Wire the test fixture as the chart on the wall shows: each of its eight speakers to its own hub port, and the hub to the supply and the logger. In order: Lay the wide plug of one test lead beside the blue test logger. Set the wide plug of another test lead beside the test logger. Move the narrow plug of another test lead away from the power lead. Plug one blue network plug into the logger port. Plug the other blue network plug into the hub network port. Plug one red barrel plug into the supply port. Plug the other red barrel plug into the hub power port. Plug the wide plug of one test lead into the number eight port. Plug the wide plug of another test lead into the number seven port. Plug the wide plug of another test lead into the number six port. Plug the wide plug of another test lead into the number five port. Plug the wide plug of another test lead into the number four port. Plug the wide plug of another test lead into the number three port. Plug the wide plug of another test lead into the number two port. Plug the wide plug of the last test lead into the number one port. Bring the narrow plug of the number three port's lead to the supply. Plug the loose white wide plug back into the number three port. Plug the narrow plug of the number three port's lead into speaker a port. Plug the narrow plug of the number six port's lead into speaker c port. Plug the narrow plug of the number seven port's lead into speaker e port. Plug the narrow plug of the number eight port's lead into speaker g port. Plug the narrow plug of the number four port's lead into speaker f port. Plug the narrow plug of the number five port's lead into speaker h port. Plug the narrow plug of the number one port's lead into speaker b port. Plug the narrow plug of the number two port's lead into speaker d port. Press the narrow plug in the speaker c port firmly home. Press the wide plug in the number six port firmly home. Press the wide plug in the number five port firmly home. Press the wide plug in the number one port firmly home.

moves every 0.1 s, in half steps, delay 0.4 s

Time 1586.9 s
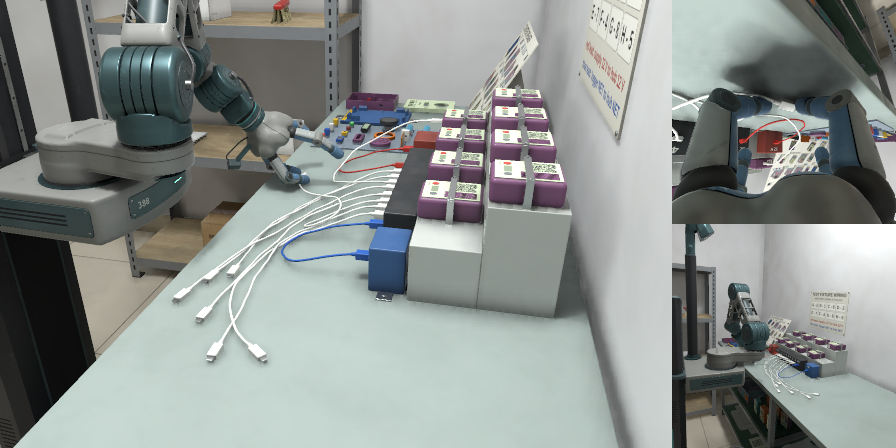C526 R484611554562572530515451586097t500466657i534500657m500583658r413500657e432499515

Rt500495495i493500499
Rt500495497i498500500m500498500r503500500
R501504498t500504502i497500501m500489500r512500500
R499500497m500489500r512500500
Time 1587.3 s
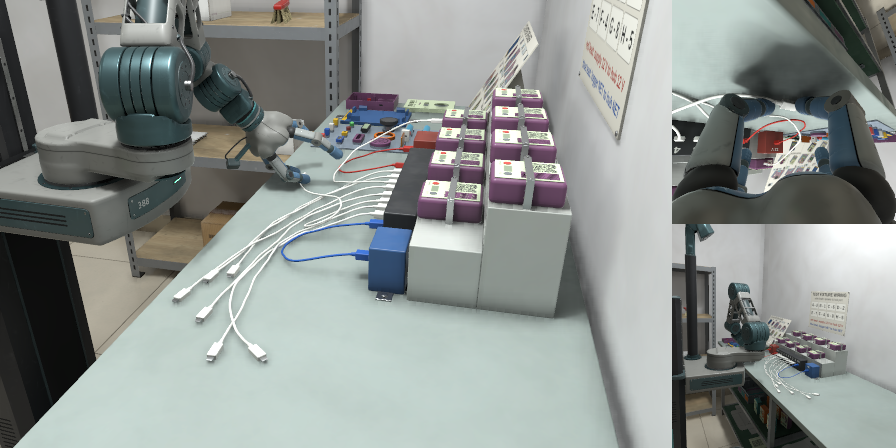C526 R484611554561573530516451586093t500471660i533500658m500583658r413500657e432499515

R501494498t500506503i497500501m500489500r512500500
R503486499t500503501m500489500r512500500
R503480499497496505500m500489500r512500500
R504478502495494511500m500489500r512500500
